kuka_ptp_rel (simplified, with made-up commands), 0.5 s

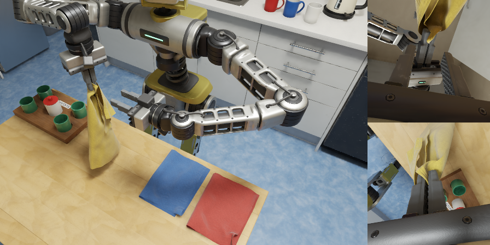R joints 110 22 -82 100 -69 102 10, 378 -43 1158, 0 0 -100, 94 -33 1, 2. L joints 79 66 -86 119 -3 37 -95, 375 61 1152, 0 -100 -1, 100 0 0, 36. Torso joints 445. Base. Camera 807 524 1691, -60 -35 -72, -51 86 1

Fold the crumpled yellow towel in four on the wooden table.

R: PTP_REL {A1 1.94, A2 0.14, A3 -2.08, A4 -0.39, A5 1.37, A6 -1.50, A7 -14.29}
R: GRIP(0.0)
L: PTP_REL {A1 1.21, A2 -3.04, A3 -0.03, A4 0.79, A5 -0.69, A6 -3.80, A7 1.84}
